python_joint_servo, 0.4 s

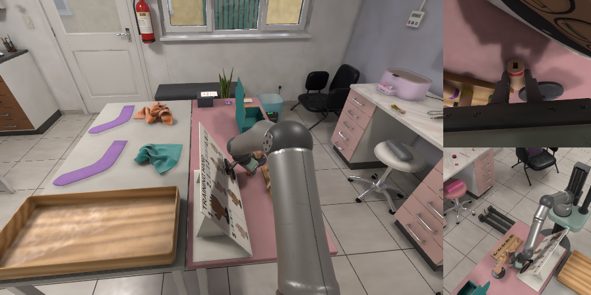R joints 7 52 15 83 -58 42 -83, 708 -60 16, 29 -39 -87, 80 60 0, 21. Torso joints 479. Camera 18 142 704, 78 -7 -62, -9 -100 0
arm.servo_j([0.122, 0.913, 0.259, 1.452, -1.007, 0.736, -1.446])
arm.gripper.move(0.021)
torso.move(0.479)

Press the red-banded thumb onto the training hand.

arm.servo_j([0.134, 0.893, 0.279, 1.431, -0.937, 0.795, -1.429])
arm.gripper.move(0.000)
